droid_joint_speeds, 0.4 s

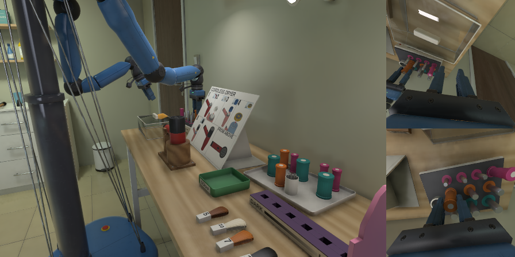R joints -11 29 66 1 -95 26, 595 -113 115, -1 1 -100, 26 97 1, 31. L joints -15 -9 126 0 -91 9, 444 119 193, 42 -11 -90, 12 99 -7, 30. Torso joints 785. Base. Camera -318 -1098 377, 64 72 -26, 74 -67 -3

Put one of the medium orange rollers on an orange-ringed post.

[0.00, 0.00, -0.04, 0.00, 0.04, 0.00, 0.51, 0.00, 0.00, 0.00, 0.00, 0.00, 0.00, 0.68, 0.000, 0.000, 0.000, 0.000]
